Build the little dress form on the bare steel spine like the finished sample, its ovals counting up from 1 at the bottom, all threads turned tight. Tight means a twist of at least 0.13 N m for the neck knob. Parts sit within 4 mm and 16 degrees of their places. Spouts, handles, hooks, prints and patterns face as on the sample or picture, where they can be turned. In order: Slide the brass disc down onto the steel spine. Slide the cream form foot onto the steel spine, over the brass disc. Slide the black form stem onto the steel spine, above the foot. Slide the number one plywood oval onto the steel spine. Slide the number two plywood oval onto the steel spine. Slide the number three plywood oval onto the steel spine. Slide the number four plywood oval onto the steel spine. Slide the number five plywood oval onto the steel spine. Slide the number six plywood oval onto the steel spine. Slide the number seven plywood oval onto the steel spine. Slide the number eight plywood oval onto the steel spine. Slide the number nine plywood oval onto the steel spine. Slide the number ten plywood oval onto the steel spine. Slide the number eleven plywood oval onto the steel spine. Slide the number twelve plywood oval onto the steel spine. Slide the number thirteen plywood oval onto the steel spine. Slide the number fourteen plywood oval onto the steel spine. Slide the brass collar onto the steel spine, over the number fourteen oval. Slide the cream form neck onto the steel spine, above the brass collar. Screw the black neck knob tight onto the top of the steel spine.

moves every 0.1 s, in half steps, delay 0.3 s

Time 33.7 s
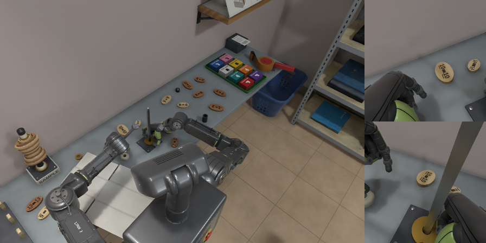C548 R478778465471591470427499568027t516519607i516578608m506545563r490543556l478542550e579752434 L449768450525593527573500432037t515489624i515418626m507457574r490460566l479461560e419718352

Rt500502499i500496499
R504502497t500499500i500501502
R505496498t499496502i499503506
R515488511t499494505i500504508
R527478525t499492508i500506510m500499505r500500503l500498504
R544462545t499494506i500504506m500498507r500499503l501497504e516478504
R555450558t500495506i500503504m500498508r500498507l500499504
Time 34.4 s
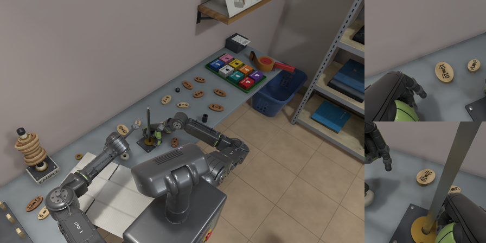C548 R478778465471591469427499568028t516519607i516580610m506545563r490543556l478542550e579752434 L449768450525593527573500432037t515489624i515418626m507457574r490460566l479461560e419718352

R545450546t500495505m500500506r500499503l500500502
R528458527m500501504l500500502
R512476511m500501503r500500502
Rl500500502
hold
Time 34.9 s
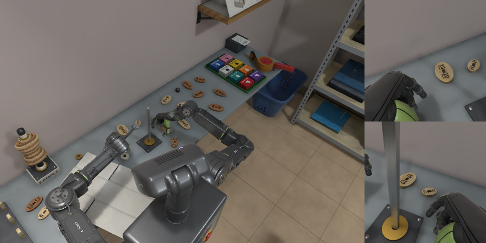C548 R489768476471591469427500568041t515509617i516586621m506543571r490541561l478540555e583745435 L449768450525593527573500432037t515489624i515418626m507457574r490460566l479461560e419718352

Rr500500502l501500502
Rr500500502l501500502
Rr500500502
R500502500l500500501
Rr500499501l500499501
R498502499
hold
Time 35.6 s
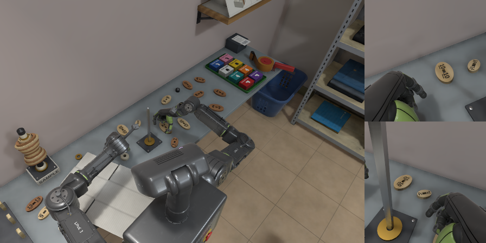C548 R491765478471591469427500568043t515507619i516586621m506543574r490541565l479540559e583744436 L449768450525593527573500432037t515489624i515418626m507457574r490460566l479461560e419718352

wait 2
Rt500500501i500501500m500500501
Rt500496503i501506503m499501512
Rt503489504i504512504m499514535
Rt500485503i505515503m499537546
Rt499487502i506512501m501558538
Rt501491500i505507500m501543519
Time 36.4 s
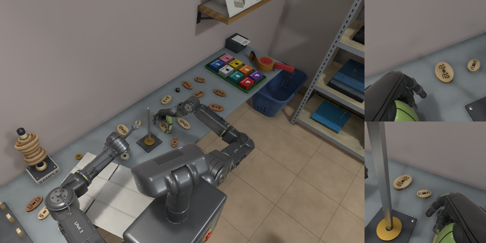C548 R491765478471591469427500568045t515506620i516588622m506543577r490540566l478539560e583744436 L449768450525593527573500432037t515489624i515418626m507457574r490460566l479461560e419718352

Rt499496500m501527503
Rm501512499
hold
hold
hold
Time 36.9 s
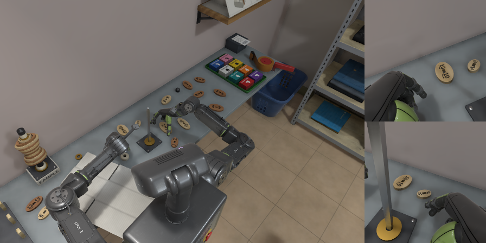C548 R491765478471591469427500568096t517488623i523605625m506598627r490540566l478539560e583744436 L449768450525593527573500432037t515489624i515418626m507457574r490460566l479461560e419718352

L505500475
L512498454e477510476
L513498445e475524470
L512498450e479522472
L509498468
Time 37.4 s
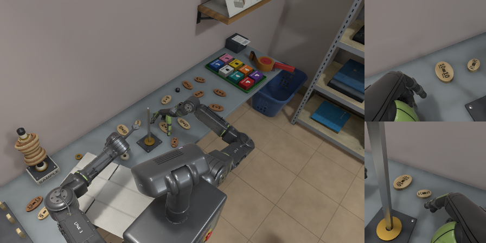C548 R491765478471591469427500568096t515488623i524604625m507606626r490540566l478539560e583744436 L450767448525593527573500432037t515489624i515418626m507457574r490460566l479461560e417718351

hold
hold
hold
hold
hold
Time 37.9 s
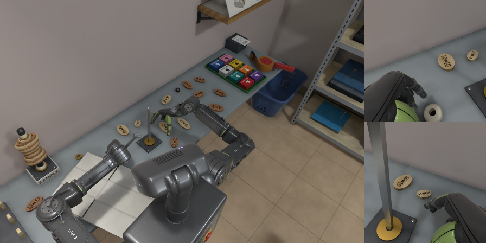C548 R491765478471591469427500568096t515488623i524604625m507606626r490540566l478539560e583744436 L452767438525593528573500432037t515489624i515418626m507457574r490460566l479461560e413721345

hold
L498504499
L500510500
L500512500
L499512502500502500500
L499512502
L499512502
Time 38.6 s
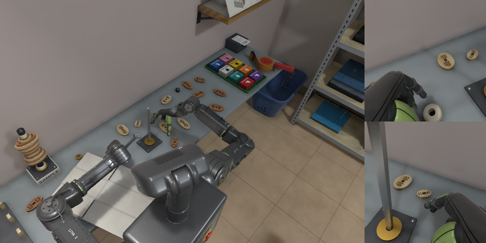C548 R491765478471591469427500568096t515488623i524604625m507606626r490540566l478539560e583744436 L452768439525593528573500432037t515489624i515418626m507457574r490460566l479461560e413722345

L499512502
L499512502
L499512502
L499512502
L497512501
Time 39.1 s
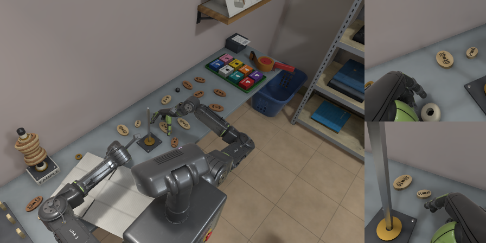C548 R491765478471591469427500568096t515488623i524604625m507606626r490540566l478539560e583744436 L452771440526593527573500431037t515489624i515418626m507457574r490460566l479461560e414723345

L497512501
L497510501
L497510501
L496510500
L496510500
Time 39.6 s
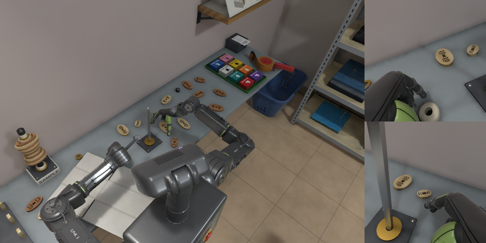C548 R491765478471591469427500568096t515488623i524604625m507606626r490540566l478539560e583744436 L452774441526593527573500431037t515489624i515418626m507457574r490460566l479461560e415725346

L496510500
L497510501
L497510501
L497510501
L496512500
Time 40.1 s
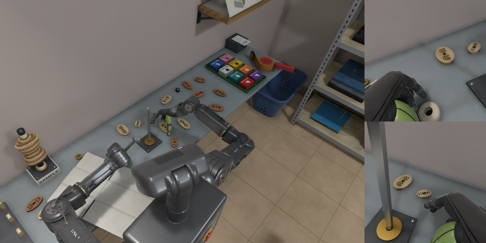C548 R491765478471591469427500568096t515488623i524604625m507606626r490540566l478539560e583744436 L451776441526593527573500431037t515489624i515418626m507457574r490460566l479461560e415727346

L496512500
L499500497
hold
hold
hold
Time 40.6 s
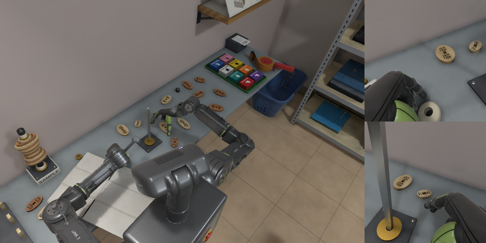C548 R491765478471591469427500568096t515488623i524604625m507606626r490540566l478539560e583744436 L450778442526593527573500431038t515489624i515418626m507457574r490460566l479461560e415728346

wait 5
Lt500492500i500507500
Lt500487500i500511500
Li500512500
Lt500496499i500504499l500500499
Lt501493499i501507499m500500498r500500498l500500498
Lt501489498i501510498m500500497r500500497l501500497
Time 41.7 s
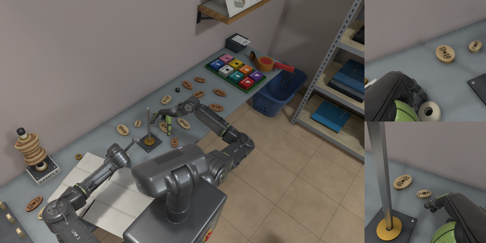C548 R491765478471591469427500568096t515488623i524604625m507606626r490540566l478539560e583744436 L450778442526593527573500431028t515483624i515423626m507457574r490460566l479461560e415728346

Li501510498m500500497
Lt501488498i501512498m500500497r500500497l501499497
Lm500500497r500500497
Lm500500497l500500498
Lm500500497r500500497l500500498
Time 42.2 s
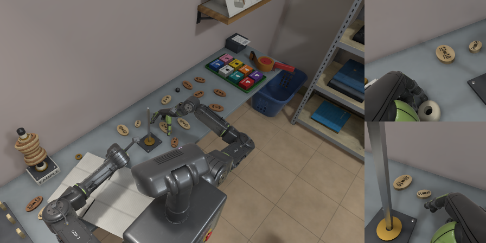C548 R491765478471591469427500568096t515488623i524604625m507606626r490540566l478539560e583744436 L450778442526593527573500431022t515479624i515427625m507456571r490460563l479461557e415728346

hold
Lm500500497r499500497l500499498
hold
Lm500500497r500499498l500499498
L499492497
L499470497
L492442489m500499499r499499499l500499499
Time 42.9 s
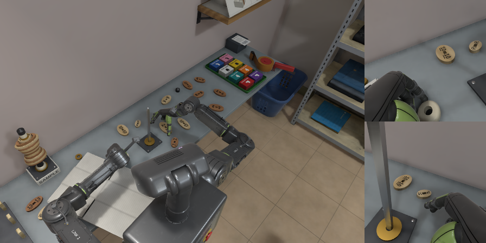C548 R491765478471591469427500568096t515488623i524604625m507606626r490540566l478539560e583744436 L450778442526593527573500431022t515479624i515428626m507456565r490460558l479460553e415728346

L481418473500504500500e469452478
L471402461498506499500e460440466
L467398456498506499500t500488498r500498499e461444460
L466402454500508500500e464448457
L465402453500508500500e466444454
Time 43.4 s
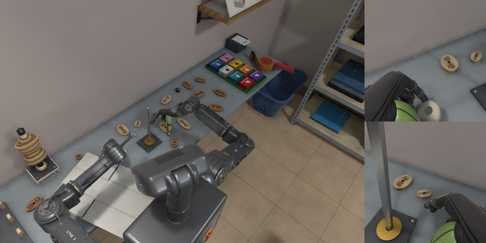C548 R491765478471591469427500568096t515488623i524604625m507606626r490540566l478539560e583744436 L447761437526593527571500430022t515479624i515428626m507455563r490458556l478458551e409718341

L464402450500508500500e472448452
L463398452501508498500e476448452
L463402452501506498500
L466404451500506500500
L465402453500508500500
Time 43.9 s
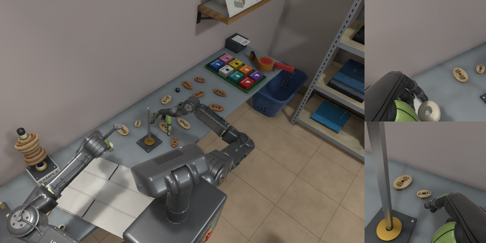C548 R491765478471591469427500568096t515488623i524604625m507606626r490540566l478539560e583744436 L438736426528593525567500426022t514478624i515428626m507455563r490457556l478458551e402707331

L465402453500508500500
L467412456498506499500
L477434467498504499500
L486460481500502500500t502488498
L493484492
